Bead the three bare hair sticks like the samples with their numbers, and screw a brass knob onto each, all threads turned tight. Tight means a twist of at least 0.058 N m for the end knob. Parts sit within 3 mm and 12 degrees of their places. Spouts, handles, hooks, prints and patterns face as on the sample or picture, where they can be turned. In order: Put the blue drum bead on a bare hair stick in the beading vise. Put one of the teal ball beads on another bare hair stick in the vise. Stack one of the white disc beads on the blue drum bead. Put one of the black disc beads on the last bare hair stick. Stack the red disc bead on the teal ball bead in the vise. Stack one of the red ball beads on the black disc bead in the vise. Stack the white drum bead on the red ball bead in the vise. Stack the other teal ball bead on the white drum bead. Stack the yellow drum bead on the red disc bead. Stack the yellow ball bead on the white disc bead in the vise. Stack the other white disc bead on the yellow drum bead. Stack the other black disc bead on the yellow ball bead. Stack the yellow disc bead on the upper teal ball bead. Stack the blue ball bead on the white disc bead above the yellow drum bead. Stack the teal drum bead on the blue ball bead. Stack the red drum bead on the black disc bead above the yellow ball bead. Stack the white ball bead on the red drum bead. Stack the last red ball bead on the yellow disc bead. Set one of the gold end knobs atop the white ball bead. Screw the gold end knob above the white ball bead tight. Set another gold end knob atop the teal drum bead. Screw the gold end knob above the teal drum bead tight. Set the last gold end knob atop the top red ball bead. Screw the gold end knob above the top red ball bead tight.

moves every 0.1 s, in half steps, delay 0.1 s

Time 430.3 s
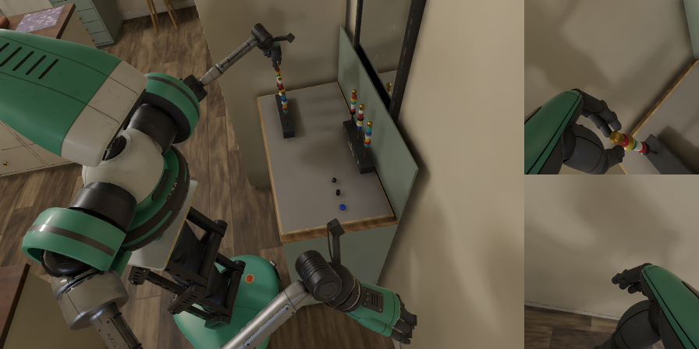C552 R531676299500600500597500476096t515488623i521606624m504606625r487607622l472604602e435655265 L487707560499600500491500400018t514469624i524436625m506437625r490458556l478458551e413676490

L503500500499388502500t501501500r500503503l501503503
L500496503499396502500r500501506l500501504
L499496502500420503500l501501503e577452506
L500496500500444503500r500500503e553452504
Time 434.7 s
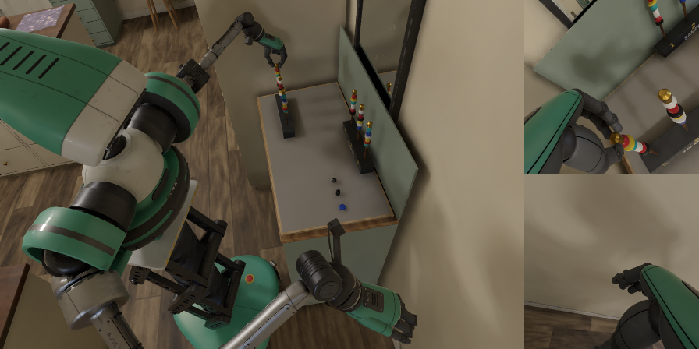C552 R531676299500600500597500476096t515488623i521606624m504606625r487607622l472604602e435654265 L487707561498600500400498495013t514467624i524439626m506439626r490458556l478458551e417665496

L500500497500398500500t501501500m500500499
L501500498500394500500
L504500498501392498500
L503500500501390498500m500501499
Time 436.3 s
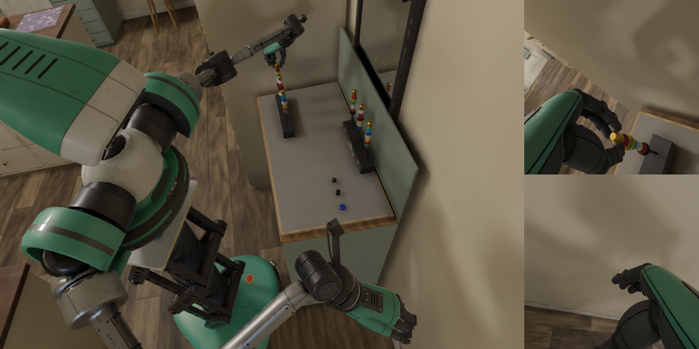C552 R531676299500600500597500476096t515488623i521606624m504606625r487607622l472604602e435654265 L487707560499600500587501450015t515468624i524437626m506439625r490458556l478458551e444658493

Lt500501500r500501504l500501501
Lr500500504l501502503
Lt500502501i500501500m501501500r500502505l501502505
Lt500497501i500506500m501505500r500501506l501502507
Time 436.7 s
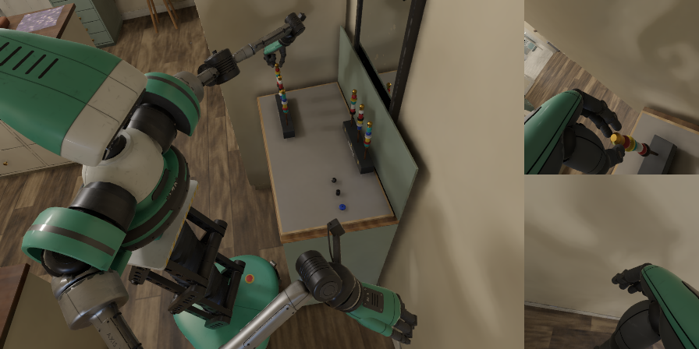C552 R531676299500600500597500476096t515488623i521606624m504606625r487607622l472604602e435654265 L487707561499600500588501453017t515469624i524436626m506437625r490459560l478460553e446657492

L501500498500502500500
L501500498500504500500t500495500i500506500m500505500
Li500501500m500501500
L500502500500514500500t501493498i499505498m499504498l500499500
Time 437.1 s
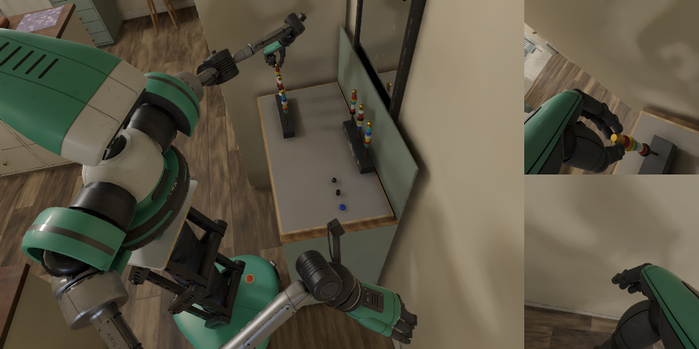C552 R531676299500600500597500476096t515488623i521606624m504606625r487607622l472604602e435654265 L487707560499600500587501451011t515467625i524440626m507441626r490460566l479461559e445657492

L501502498500530500500t501486495i498508497m499507496r500500497l501499498
L501500498500540500500t502482493i498511496m499510495e450526511
L500500500498542499500r500500497l501500497e455538502
L497498500498542499500i498512496r500500497e456542498
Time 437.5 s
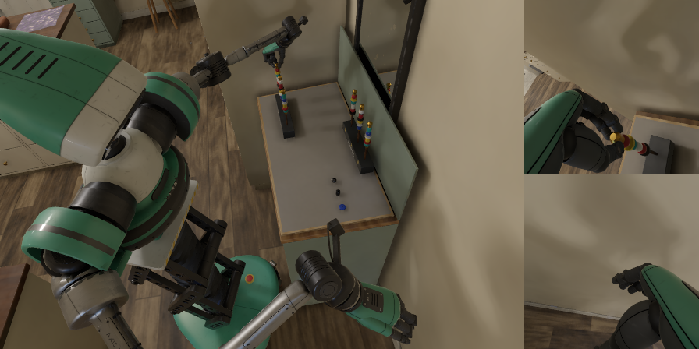C552 R531676299500600500597500476096t515488623i521606624m504606625r487607622l472604602e435654265 L488707560499600500575501433008t516464624i524441626m506442625r490460563l479461557e438659494

L498500499500556500500t501483494l500500498
L501500498500582500500r500500497l500500498
L498500499500602500500
L497498500500610500500r500499497l500499498
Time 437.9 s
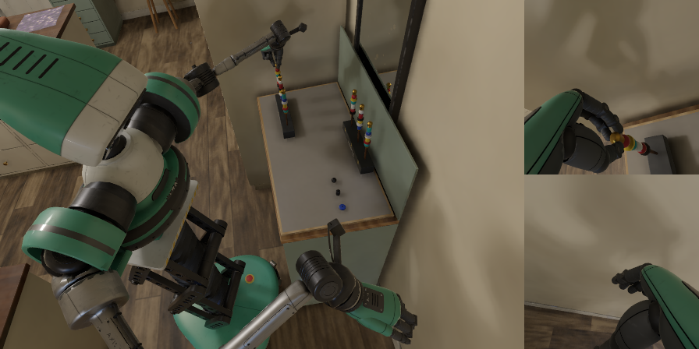C552 R531676299500600500597500476096t515488623i521606624m504606625r487607622l472604602e435654265 L487707560499600499533500406008t515464624i525442626m505442625r490460560l479461555e425668494

L498498499500612500500
L498500499500612497500m500508497r500499498l500499498
L498500499500610497500
L498498499498608499500
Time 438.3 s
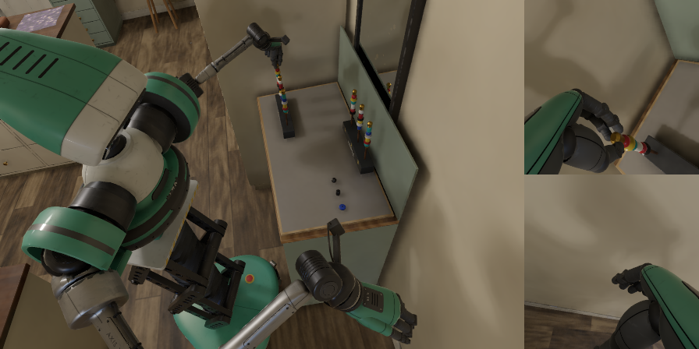C552 R531676299500600500597500476096t515488623i521606624m504606625r487607622l472604602e435654265 L487707561499600500454499411008t515465624i525441626m506443625r490459558l478459552e409674491

L498500499498608499500r500499499l500499499
L498500499498608499500
L498500499498602499500
L501500498498590499500t499483494r499499499
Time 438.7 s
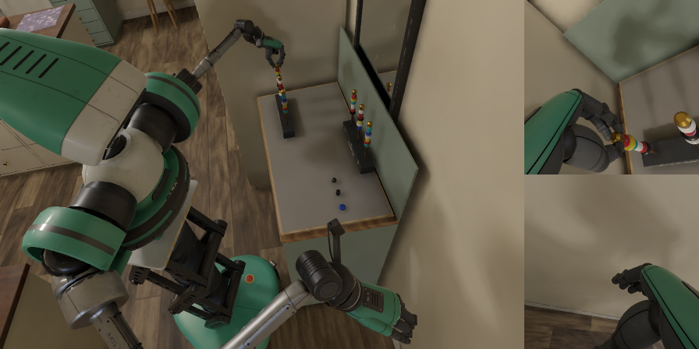C552 R531676299500600500597500476096t515488623i521606624m504606625r487607622l472604602e435654265 L487707561498600500405498470008t516464624i525441626m506443625r490458557l478458551e409671493

L501500498498582499500
L500500497498568499500
L498498499500538500500
hold
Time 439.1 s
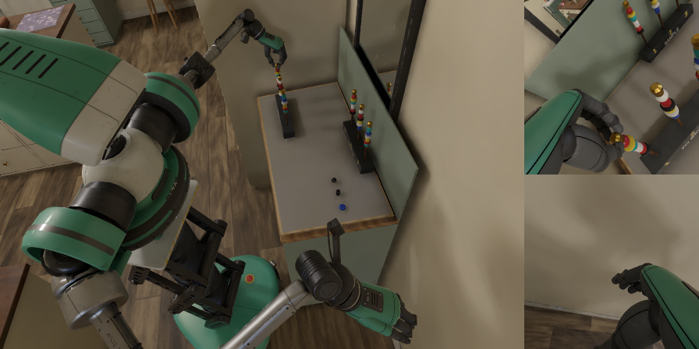C552 R531676299500600500597500476096t515488623i521606624m504606625r487607622l472604602e435654265 L487708561500600500403500523007t516465624i525442626m505443625r490458556l478458551e423660497

L498498499499502502500
hold
L498498499500500500500
hold
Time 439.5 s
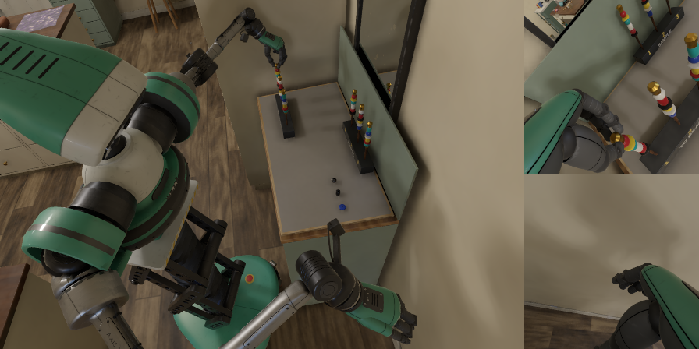C552 R531676299500600500597500476096t515488623i521606624m504606625r487607622l472604602e435654265 L487707561499600500403499525007t515464624i525442626m505443625r490458556l478458551e426658498

hold
L498498499500498500500t499489496i498507497m500505498
L500500497500492500500t500497499i499502499m500501499
L500500497500468500500t500501500i500499500m500499500
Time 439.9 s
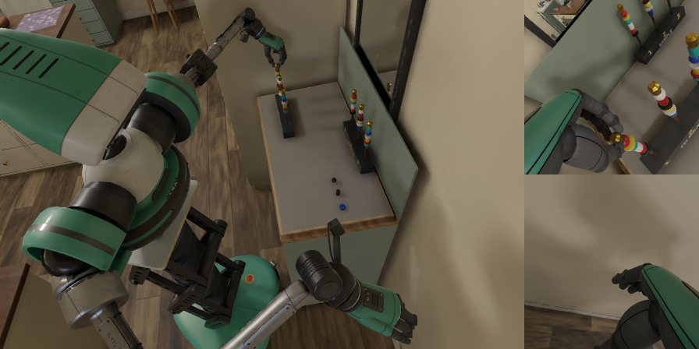C552 R531676299500600500597500476096t515488623i521606624m504606625r487607622l472604602e435654265 L487707561499600500403499524008t515465624i525441626m505443625r490458556l478458551e425658498

L498500496499440502500t500501500i500498500m500498500e426550487
L497498497500422500500t501501500i500497500m500498500
L498498499500408500500t501502500i500497500m500498500
L500500497500398500500t500504500i500496500m500497500e454550471
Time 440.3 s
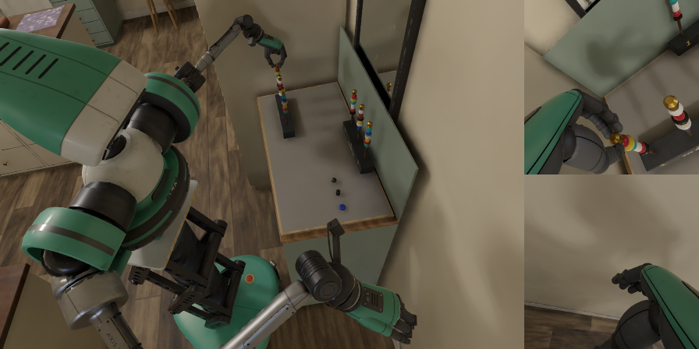C552 R531676299500600500597500476096t515488623i521606624m504606625r487607622l472604602e435654265 L487707561498600500402498479013t515467624i525439626m505439626r490458556l478458551e413667495

L503500497501394498500t500502500
L504498498501392498500t500501500m500498499
L503498500500390500500i500499500r500501501l500501501
L503498500500388500500r501503503l500500503
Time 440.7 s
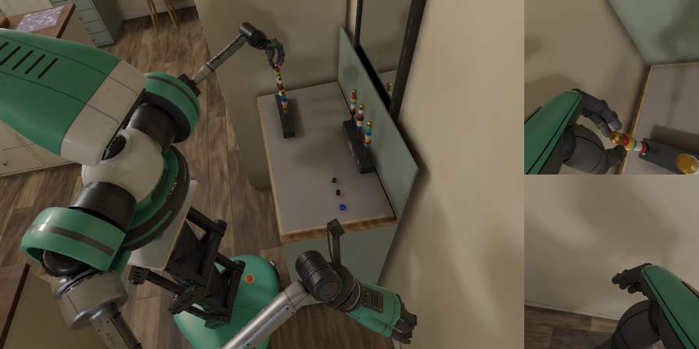C552 R531676299500600500597500476096t515488623i521606624m504606625r487607622l472604602e435654265 L487707560499600499445499416019t515469624i525436626m505436625r490458556l478458551e407675490

L504500501502388501500t500501500i499500500m501500500r500501506l501502505
L504500501500388503500i499501500r500501505l501501503
L503500500499388502500l501502504
L502498501499390502500r500500502
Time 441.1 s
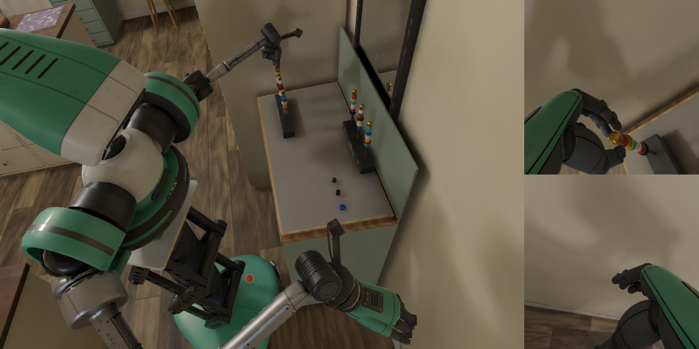C552 R531676299500600500597500476096t515488623i521606624m504606625r487607622l472604602e435654265 L487708560500600500524500403020t515470624i524436626m506436625r490460562l478460556e419674492

L499496502500408503500r500500502
L497494503500432503500r500500502l500500502
L497498500500448500500r500500502
L500498500500452500500r500500502e558458495
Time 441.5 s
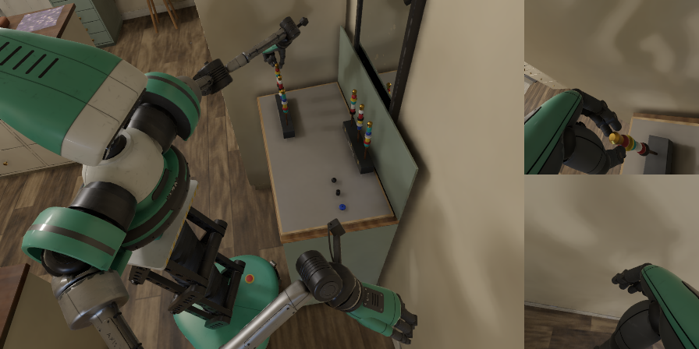C552 R531676299500600500597500476096t515488623i521606624m504606625r487607622l472604602e435654265 L488707561499600500575501434019t515470624i524436626m506436625r490460564l479461559e437665492

L500498500500460500500
L497496503500478500500
hold
hold
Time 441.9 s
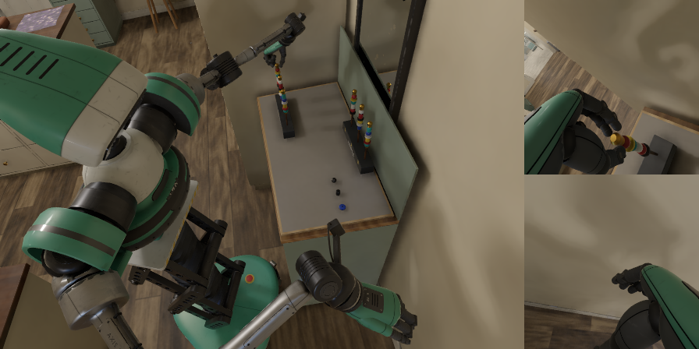C552 R531676299500600500597500476096t515488623i521606624m504606625r487607622l472604602e435655265 L487707561499600500588501453019t515470624i524436626m506436625r490460566l478461559e447659491

hold
L500500497500502500500t500495500i500506500m500504500
hold
L501500498500504500500i500506499m500504500
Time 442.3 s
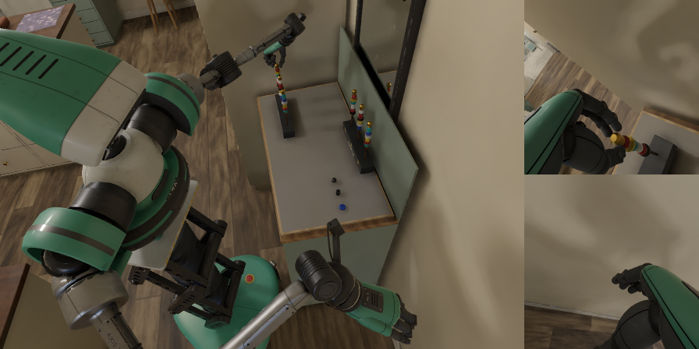C552 R531676299500600500597500476096t515488623i521606624m504606625r487607622l472604602e435654265 L487707560499600500588501452015t515468624i524439626m506438625r490460566l478461559e447659491

L501500498500508500500t500501500i500502499m500504500
L501500498500524500500t500501500m500504500
L501500498498542499500t500493498i499505499m500502499e448530510
L500500500498550499500t501486496i498509498m500504498r500499498l501499498e446544503
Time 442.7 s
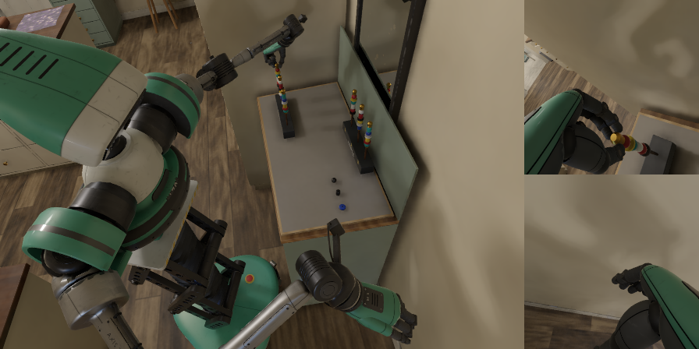C552 R531676299500600500597500476096t515488623i521606624m504606625r487607622l472604602e435654265 L487707560499600500581501442012t515468624i524440626m506441626r490460566l478461559e443661492

L499500502500552500500t502481493i498512496m499507496r500500497
L500500500500570500500t501483494l501500497
L501500498500592500500t500484494m500505497r500500497l500500498e415550491
L497498500501606498500t499487496i497510496m501504498r500500497l500500498
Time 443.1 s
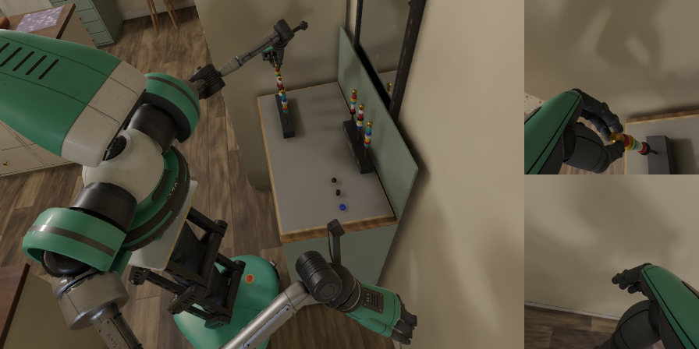C552 R531676299500600500597500476096t515488623i521606624m504606625r487607622l472604602e435655265 L487708560499600499546500411007t517464624i525441626m505443624r490460563l479460557e430669493

L497498500501612498500t498488496r500500497l500500498
L497498500500612500500t497490497i498509497m500502499r500500497l500499498
L500498500500612500500t497489496m500503499l500499498
L500498500500612500500t497487495i498511496m500504498r500499497l500499498
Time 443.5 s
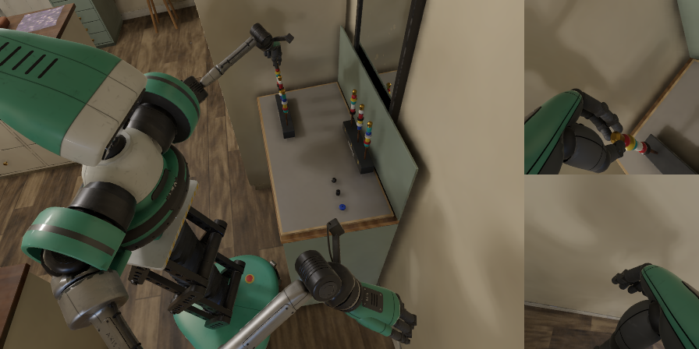C552 R531676299500600500597500476096t515488623i521606624m504606625r487607622l472604602e435654265 L487708560498600499467499406008t518464624i524440626m506442624r490460559l479460554e413677489

L498498499498612499500t497485494i497511496m500505498l500499498
L498498499498612499500i497512496l500499498
L500498500500612497500r500499499
L500498500500602497500
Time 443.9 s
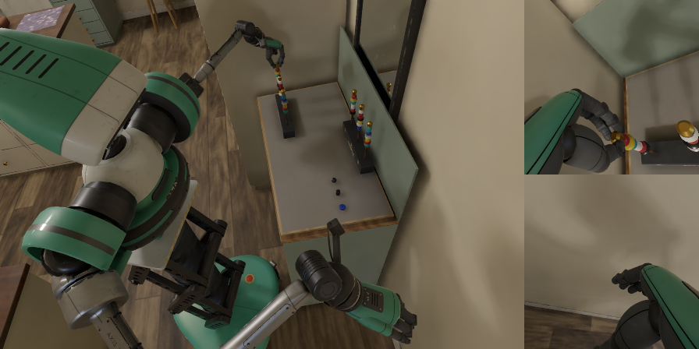C552 R531676299500600500597500476096t515488623i521606624m504606625r487607622l472604602e435654265 L486708561498600500408498460008t518463623i524440626m506442624r490459557l478458552e410675491

L501498498500588500500
L501500498499578502500t496486495r499499499
L498498499500554500500t495491497i498509497m501502499
Lr500498499
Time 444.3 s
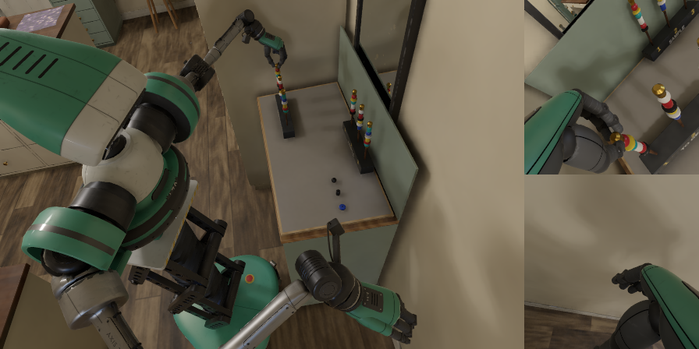C552 R531676299500600500597500476096t515488623i521606624m504606625r487607622l472604602e435654265 L487708561499600500402499520008t517464624i524441626m506443624r490458556l478458551e423662497

Lt495489496i498510497
Lt496486495i498510496m500504498
Lt496487495
L500498497t498494498i499505498m500502499
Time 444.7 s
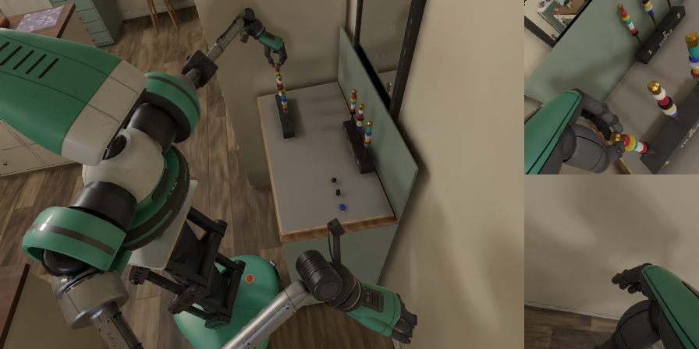C552 R531676299500600500597500476096t515488623i521606624m504606625r487607622l472604602e435654265 L487708561499600500403499525008t517464624i525441626m506442624r490457556l478458551e426659497

L500498497500498500500t500501500i499500500m501500500
L500500497499476502500t500502500i500499500m500499500
L498500496499444502500t500502500i500498500m500498500
L497498497500424500500t500502500i500497500m500497500
L497498497501408498500t500502500i500497500m500497500
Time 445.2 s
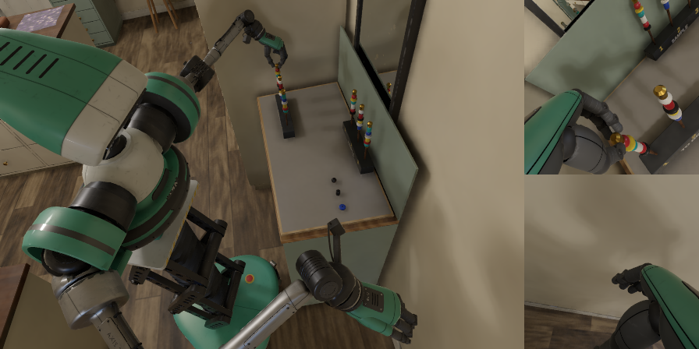C552 R531676299500600500597500476096t515488623i521606624m504606625r487607622l472604602e435654265 L487708561498600500400498506012t517467624i524439626m506441624r490457556l478458551e420665496

L500500497500394500500t500501500m500498500e436542474
L501500496500388500500
L503498497501388498500
L503498500501388498500
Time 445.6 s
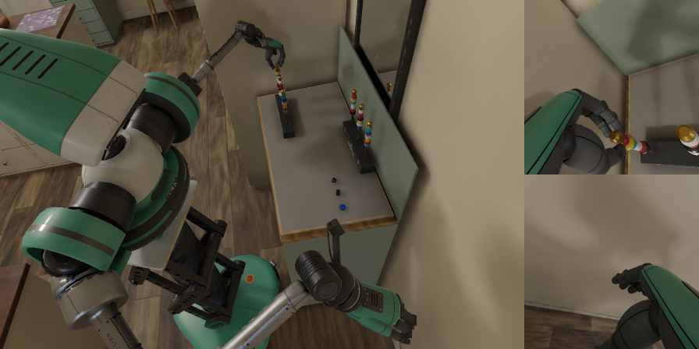C552 R531676299500600500597500476096t515488623i521606624m504606625r487607622l472604602e435654265 L486708560498600499422498437017t517468624i524437626m506437625r490457556l478458551e408675491

L504500501500388500500m500501500
L504500501500386500500i500498500r500501501l500501501
L503498500499386502500t499501500i499499500m501500500r500502503l500500503
L503498500499386502500m500499500r500502507l501502505e593462516
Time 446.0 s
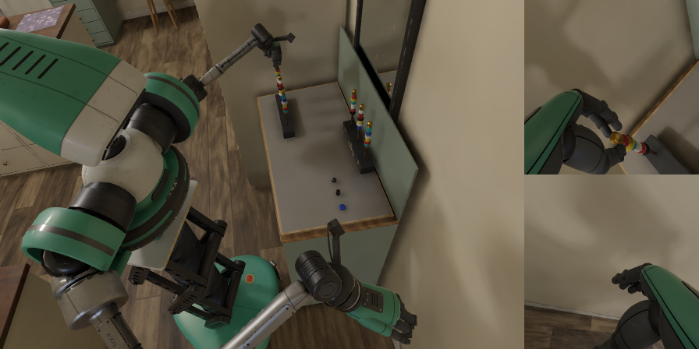C552 R531676299500600500597500476096t515488623i521606624m504606625r487607622l472604602e435654265 L487708560500600500493500400017t517468624i524436626m506438625r490457556l478458551e415676490

L502498501500392503500r500500504l500501503
L497496503500428503500r500500503
Lr500500502l500500502
L497498500500494500500i500501500
